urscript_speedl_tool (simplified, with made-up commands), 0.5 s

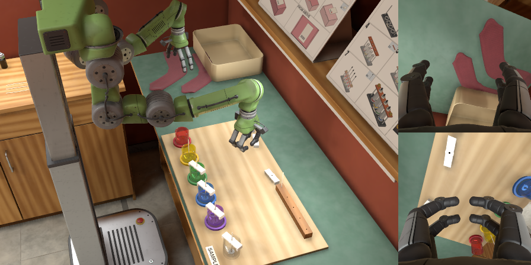R 152 1163 1280, -1 100 1, -70 0 -71, 16, tips 19 -16 131, 18 16 130, -18 16 130, -18 -16 130. L -109 1134 1829, 0 100 0, -54 0 84, 126, tips 18 74 147, 18 -74 146, -18 -74 147, -18 74 147. Base. Camera 1301, -1 65 76, 100 2 0

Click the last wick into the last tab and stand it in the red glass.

right: speedl(in_tool([0.233, -0.005, 0.014, 0.00, 0.00, -0.04]), a=5)
right: rq_move(223)
right: set_thumb([0.000, 0.000, 0.000])
right: set_index([0.000, 0.000, 0.000])
right: set_middle([0.000, 0.000, 0.000])
right: set_ring([0.000, 0.000, 0.000])
left: speedl(in_tool([0.000, -0.001, 0.000, 0.00, 0.00, 0.00]), a=5)
left: rq_move(0)
left: set_thumb([0.000, 0.000, 0.000])
left: set_index([0.000, 0.000, 0.000])
left: set_middle([0.000, 0.000, 0.000])
left: set_ring([0.000, 0.000, 0.000])
set_base([0.000, 0.000, 0.000])
